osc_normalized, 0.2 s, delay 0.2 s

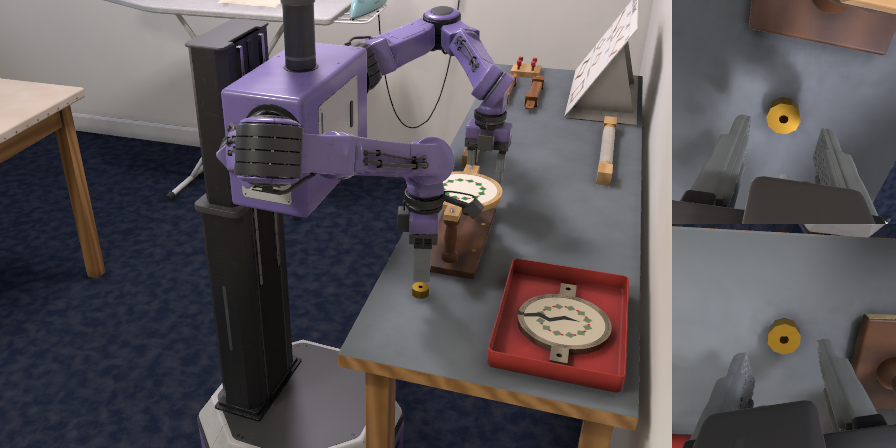R 365 -184 844, 0 0 -100, -29 96 0, 52. L 386 233 838, 0 0 -100, -100 -6 0, 52. Base. Camera 682 -1299 1598, -35 79 -50, 92 39 -2

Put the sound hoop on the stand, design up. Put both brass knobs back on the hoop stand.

[0.000, 0.000, 0.000, 0.000, 0.000, 0.000, -0.11, 0.000, 0.000, 0.000, 0.000, 0.000, 0.000, -0.11, 0.000, 0.000, 0.000]
